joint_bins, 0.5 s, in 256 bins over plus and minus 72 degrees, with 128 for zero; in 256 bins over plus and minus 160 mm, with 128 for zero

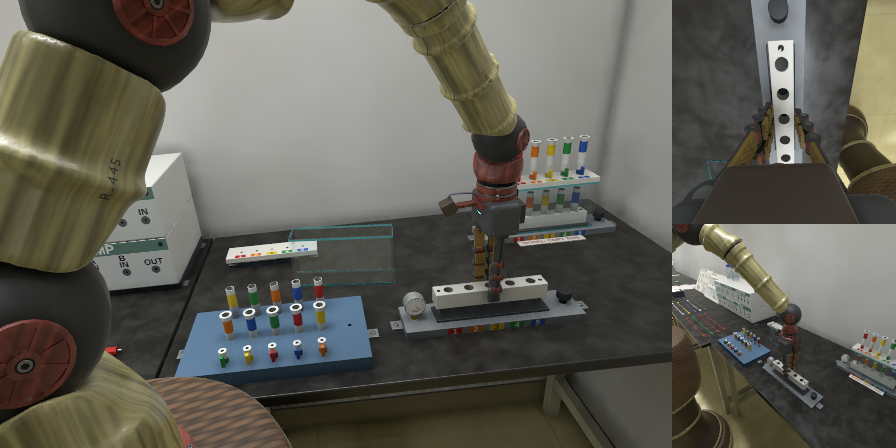R joints 67 35 28 73 0 42 40, 297 -611 873, 1 0 -100, -96 29 -1, 30. Torso joints 254. Base. Camera -278 -142 1352, 86 -28 -43, -35 -93 -9

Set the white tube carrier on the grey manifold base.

128 128 128 128 128 128 128 35 128 128 128 128
